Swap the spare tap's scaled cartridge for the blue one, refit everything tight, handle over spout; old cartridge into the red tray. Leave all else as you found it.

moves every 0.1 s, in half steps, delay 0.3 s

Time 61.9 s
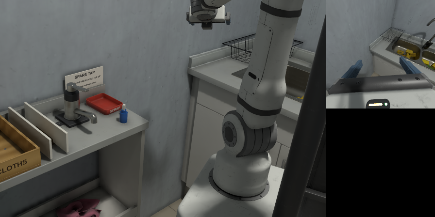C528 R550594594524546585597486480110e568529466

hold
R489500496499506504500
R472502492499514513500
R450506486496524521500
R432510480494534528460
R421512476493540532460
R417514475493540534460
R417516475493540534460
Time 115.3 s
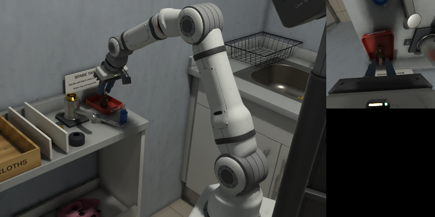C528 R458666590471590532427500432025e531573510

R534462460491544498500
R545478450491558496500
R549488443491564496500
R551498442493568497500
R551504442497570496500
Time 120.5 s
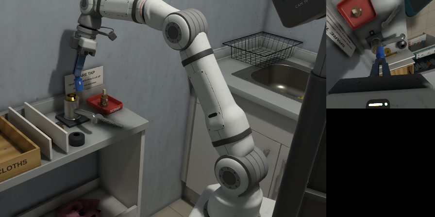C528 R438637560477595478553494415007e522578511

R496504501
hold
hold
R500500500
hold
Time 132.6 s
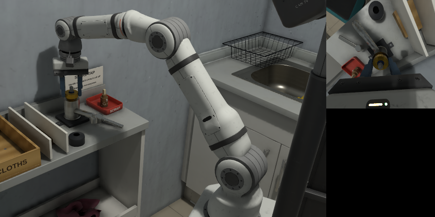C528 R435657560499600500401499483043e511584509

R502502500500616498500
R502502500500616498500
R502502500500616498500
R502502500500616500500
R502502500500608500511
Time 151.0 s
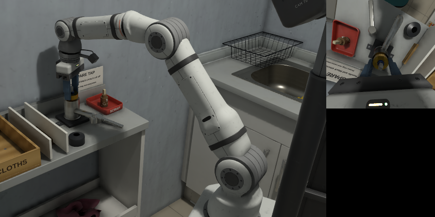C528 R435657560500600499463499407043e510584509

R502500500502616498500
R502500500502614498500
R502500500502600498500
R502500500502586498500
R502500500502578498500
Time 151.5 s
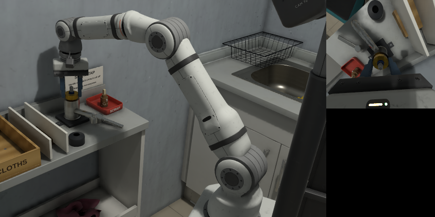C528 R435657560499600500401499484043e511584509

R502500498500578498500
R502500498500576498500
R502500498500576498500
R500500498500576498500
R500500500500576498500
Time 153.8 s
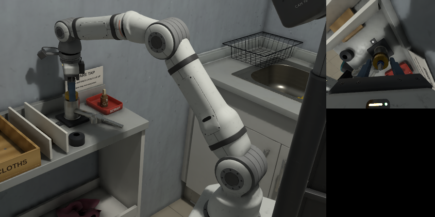C528 R435658560500600500473500596054e510584509

R505426487503474505500
R507430474506452507500
R509450465508436509500
R511472463510430508500
R513490463512428508500
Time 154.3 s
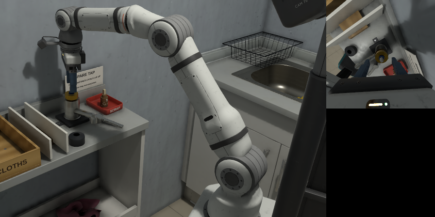C528 R435647559498600502461498592064e513582507

R511498463512426508500
R511506463514426507500
R513512463516428507500
R512516461520428506500
R512520461521428504500
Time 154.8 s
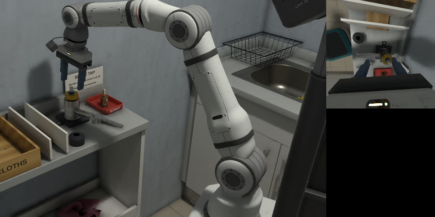C528 R438642549488599507415486551064e523572498

R513524463521428502500
R513528463523430501500
R513532463525430501500
R512536461525430501500
R511542463527432500500
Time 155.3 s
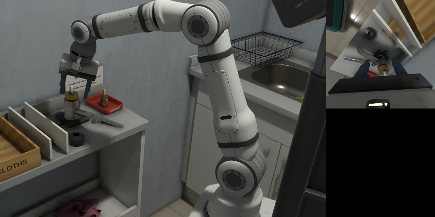C528 R441646540478597513403479493064e532566490

R511548465529434500500
R511554467528438498500
R510558469524446497500
R508558478518462498500
R505552487510478498500
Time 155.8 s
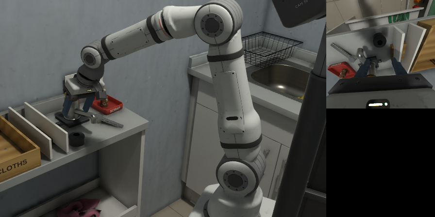C528 R444658530466592520430490429064e539563484

R503532493504490499500
R500512498
R500500500
hold
hold
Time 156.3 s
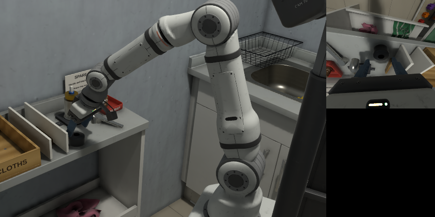C528 R445670526463590522450500413064e537564484

R498520498
R496540499
R496548499
R498538500
R500522500
R500508500
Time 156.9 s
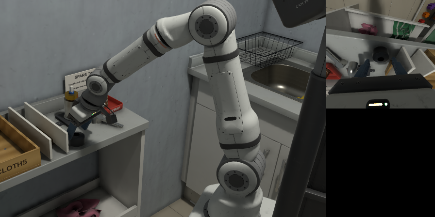C528 R444674526463590522450500414064e534565485

hold
R502498500500500500460
R500500500500500500460
R500500500500500500460
R500500500500500500460
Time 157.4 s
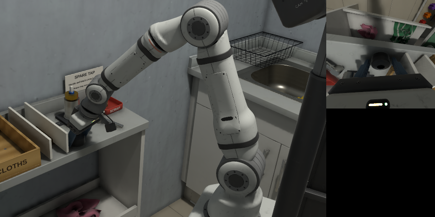C528 R444679526462590522450500414064e531566486

R500498500500500500460
R500498500500500500490
R500500500500500500490
R500500500500500500490
hold
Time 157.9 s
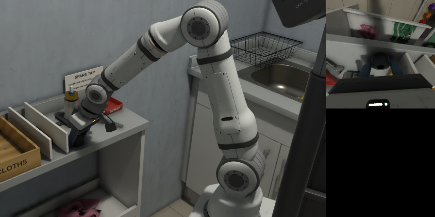C528 R444679526463590522450500414051e531566486

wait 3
R500478500
R500454500
R499426506
R495414515
R489410535500502500500
R484416550
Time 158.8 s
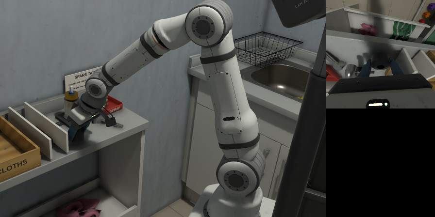C528 R444673526462590522450500414050e534565485

R479426566500504500500
R477434574
R476444581502504500500
R475450583502504500500
R476464581
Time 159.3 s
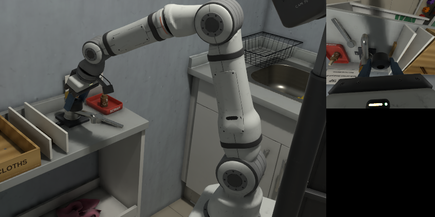C528 R441653535463590522448500414050e539563485

R477476574500504502500
R484498559
R490514539
R494516518
hold
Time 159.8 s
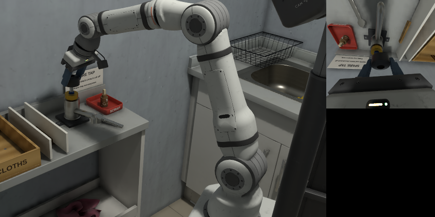C528 R435641558463590523445500416050e532567493

R500500500
hold
hold
hold
R502506500500502498500
R502516500500504498500
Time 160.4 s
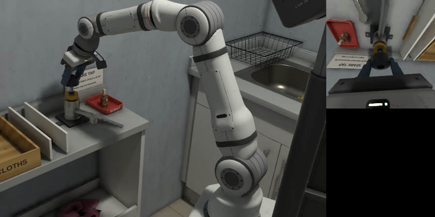C528 R434644561463590524445500416050e529569496

R500524500
R500526500
R500528500
R500528500
R500526500
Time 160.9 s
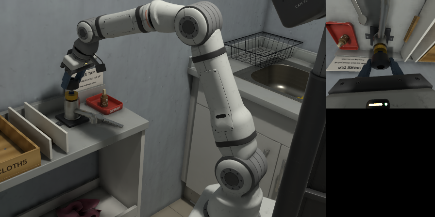C528 R434647561464590524444500417050e529569497

R502524500
R502522500
R500522500
R500522500
R500520498
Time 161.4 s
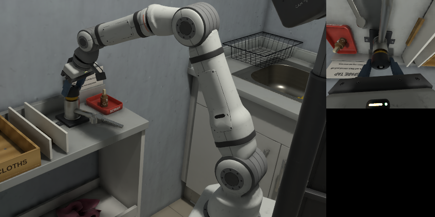C528 R434654561464590524444500417050e527570498

R502520500
R502526500
R502532500
R502536500
R502538500
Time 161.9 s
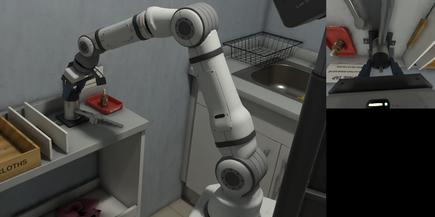C528 R434657561463590525444500417050e526571499

hold
hold
R502526500
R502514500
R502506500
R502500500
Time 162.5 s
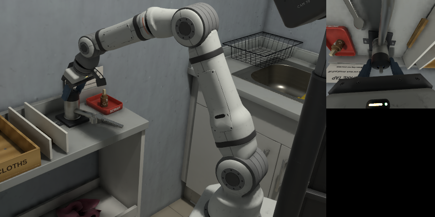C528 R434658561463589525444500417050e526571499

R502496500
hold
R502494500
hold
hold
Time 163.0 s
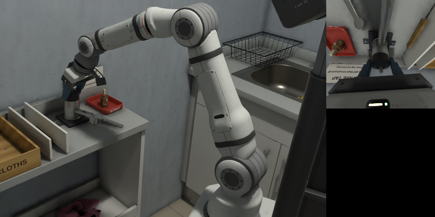C528 R434658561463590525444500417051e526571498

hold
hold
R502496500500500498517
R502498500
R502500500
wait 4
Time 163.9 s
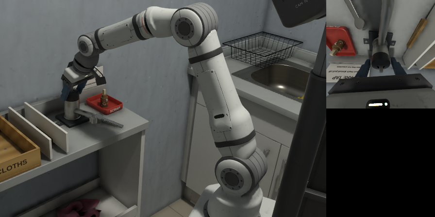C528 R434657561464590525444500417065e526571498

hold
R500474500
R504450499500498500474
R520436500500494502500
R541444500501486506500
R564472501504478509500
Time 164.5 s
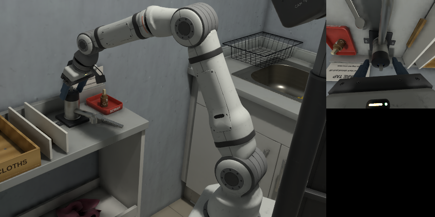C528 R434654561464590524444500417067e526571498

R581508497504474511500
R577546498504476509500
R563570499504480509500
R543584499503486505500
R529582500503490504500
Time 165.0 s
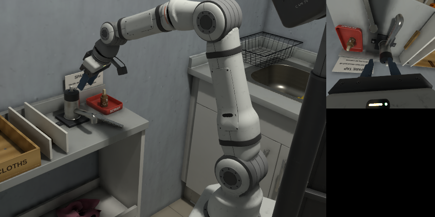C528 R448648561455587520458499409041e539565493

R514570499
R506556499
R502532500
hold
hold
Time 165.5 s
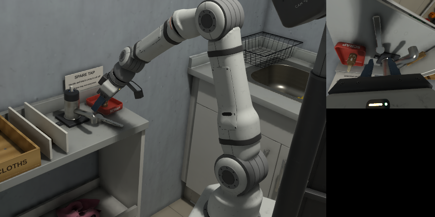C528 R456667561449584518467500406041e541565496

hold
hold
R500520498500498500500
R500538498
R500544498
R500534500
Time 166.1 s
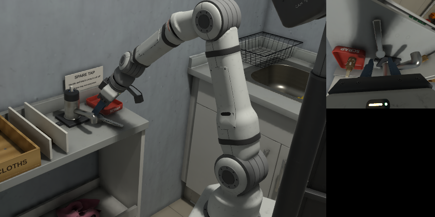C528 R456670561449584518467500406041e539566498

R502520498
hold
hold
R500498500500500500460
R500498502500500500460
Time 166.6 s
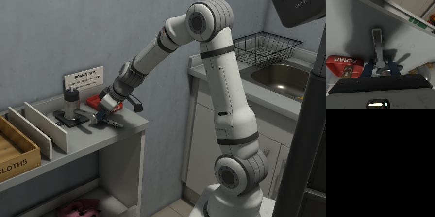C528 R456679560449584517468500405041e536568501

R500500500500500500460
R500500500500500500463
hold
hold
hold
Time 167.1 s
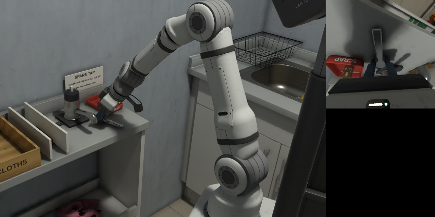C528 R456678560449584517468500405029e536568501

hold
R500478500
R498452500
R492422500500504498500
R484408499497508495500
R472404502492514489500
R464408504489520486500
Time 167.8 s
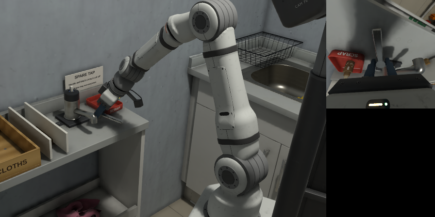C528 R456672560449585517468500405029e538567499

R451418502486530482500
R441430502487536478500
R437448503487538476500
R441466502489536478500
R453484502492530483500
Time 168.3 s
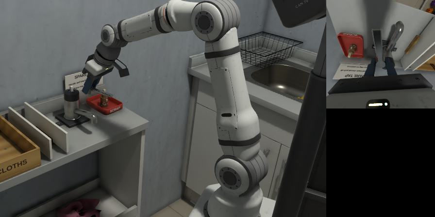C528 R447649560463591517451497413029e538565495

R463496500496522489500
R480502500497512495500
hold
hold
R502498500500500500500
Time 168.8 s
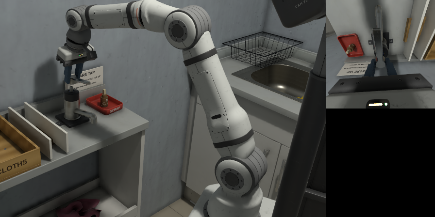C528 R435643561483597517430500429029e522573500

hold
hold
R502504500
R502508498500498500500
R502514498
R500516498
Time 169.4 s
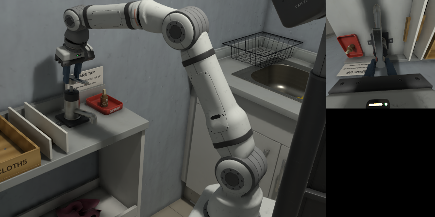C528 R434643561483597517429500429029e521574501

R500520500
R500520500
R502520500
R502520500
R502520500
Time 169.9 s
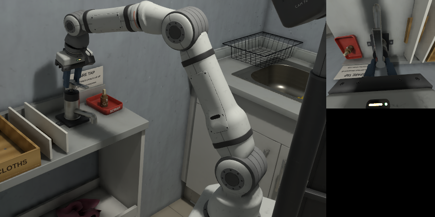C528 R434648561483597517430500429029e521574501

R502524500
R502530500
R502536500
hold
R502536500
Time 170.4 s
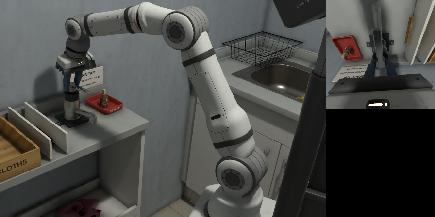C528 R434650561481597518430500429029e521574501

hold
hold
R502524500
R504514499
R504506499
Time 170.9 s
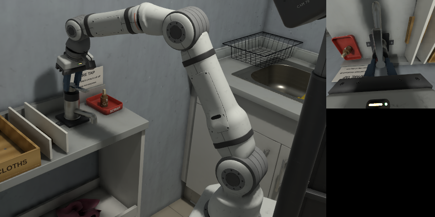C528 R434650561481596518430500429029e521574501

R504500499
R502496500
R502494500
hold
hold
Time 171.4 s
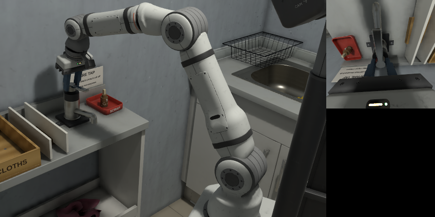C528 R434650561482597517430500429029e521574501

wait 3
R502496500500500498517
R502498500
hold
hold
R502502498
hold
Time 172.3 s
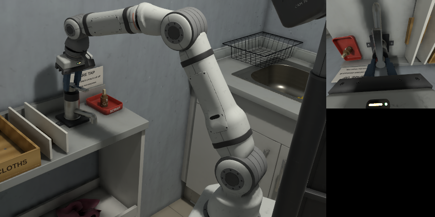C528 R434650561483597517430500429029e520575501

hold
hold
R500474500
R504446499502500502524
R516424490505498505500
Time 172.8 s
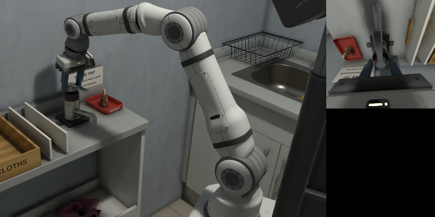C528 R435650561483597517430500429046e520575501

R532418479506494509500
R549418469508492511500
R560426463511492512500
R560438463511492514500
R554450466511494512500
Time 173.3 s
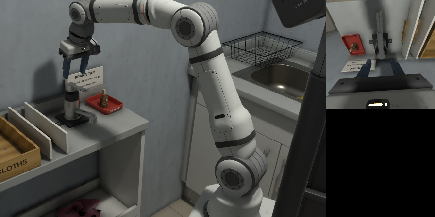C528 R439634558479596519432500427060e527570497

R543470472508494511500
R532486477508496507500
R518496488
hold
R500500500500500500500
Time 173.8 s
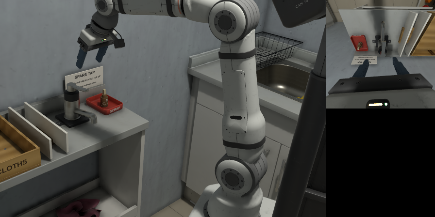C528 R452622549467591527436500423070e547561484

hold
hold
hold
hold
hold
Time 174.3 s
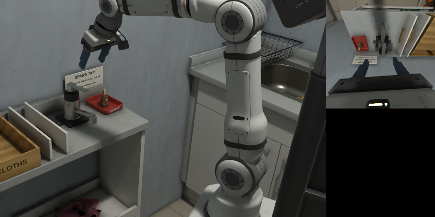C528 R454621548467590528437500423070e551560481

hold
hold
hold
hold
hold
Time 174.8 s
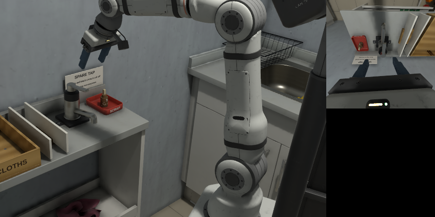C528 R454621548467590528437500423070e551560481

hold
hold
hold
hold
hold
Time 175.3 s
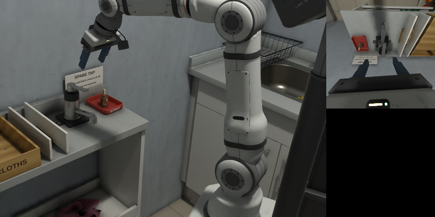C528 R454621548467590528437500423070e551560481

done
